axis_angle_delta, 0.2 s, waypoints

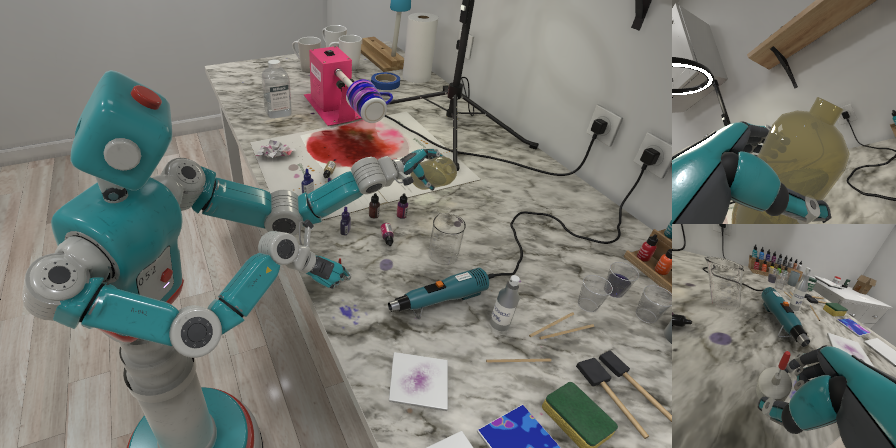R 384 196 57, 4 56 -83, 100 -6 1, 16, tips 10 14 82, 10 49 83, 4 30 42, -7 29 37, -14 27 34. L 508 450 191, 75 38 -54, -10 -74 -66, 55, tips 12 9 81, 14 -56 83, 4 -55 85, -8 -56 81, -18 -56 72. Camera 656 -434 759, -31 71 -64, 91 40 0

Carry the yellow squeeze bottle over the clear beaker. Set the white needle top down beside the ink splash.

right position: 0.0 0.0 -2.0; gripper: 0.1; thumb: 0.3 2.8 -1.2; index: 0.4 -3.0 -1.3; middle: 0.0 0.0 0.0; ring: 0.0 -0.1 0.1; little: 0.0 0.0 0.0
left position: -0.1 0.0 -1.9; rotation: 0.77 0.62 0.15 0.1; gripper: 3.9; thumb: -0.4 -2.0 0.2; index: 0.0 1.5 -0.2; middle: 0.0 1.8 -0.4; ring: 0.0 0.6 -0.1; little: 0.0 0.1 0.0
